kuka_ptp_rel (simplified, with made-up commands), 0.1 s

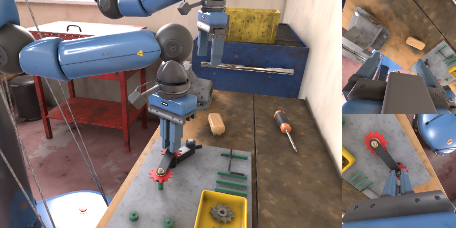R joints 0 7 93 0 -100 -53, 478 -216 867, 0 0 -100, -79 61 0, 13. L joints -19 31 83 0 -113 35, 575 47 1002, 0 0 -100, 29 -96 0, 94. Torso joints 764. Base. Camera 491 -740 1202, -3 89 -45, 100 4 2

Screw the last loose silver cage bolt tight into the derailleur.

R: PTP_REL {A1 0.00, A2 0.00, A3 0.00, A4 0.00, A5 0.02, A6 -13.06}
